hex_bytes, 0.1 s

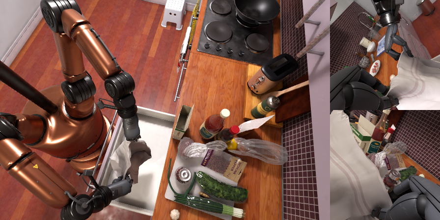R -114 764 21, -2 92 38, 100 -1 8, 1, tips 13 30 105, 17 44 106, 4 43 106, -10 38 102. L -81 676 159, 9 99 -7, -24 9 97, 0, tips 14 -32 105, 14 -45 106, 5 -38 53, -9 -36 47. Camera 1833, 5 93 37, 100 -6 0

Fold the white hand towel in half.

8537F97B37E185B7E9FFF80080080080080080080080080080080080080D7EA7518497E38CAFFF800800800800800800800800800800800800
